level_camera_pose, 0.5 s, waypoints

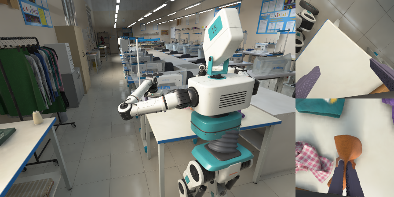R 480 553 1472, -2 99 10, 24 10 -96, 7. L 44 534 1117, 13 97 23, -88 0 48, 128. Base. Camera 743, -2 37 93, 100 5 0
R620638618498599510524510404007 L511634529513597523412500548128 B500500500

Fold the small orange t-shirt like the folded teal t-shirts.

R622653607495598519524519405005
